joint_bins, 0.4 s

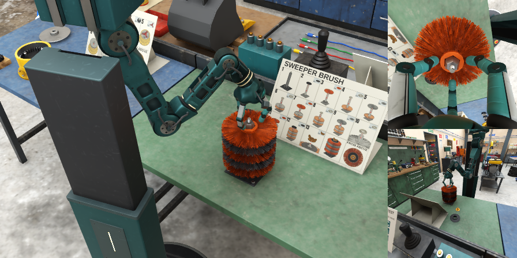R joints 49 10 124 -14 -96 -164, 302 -297 243, 0 1 -100, -31 95 1, 64, tips 0 -40 152, 35 20 153, -35 20 152. Torso joints 836. Base. Camera -794 -607 1217, 68 32 -66, 36 -93 -7

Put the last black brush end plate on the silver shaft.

109 148 130 124 97 121 105 128 128 128 131 129 129 127 129 129 128 128 128 128
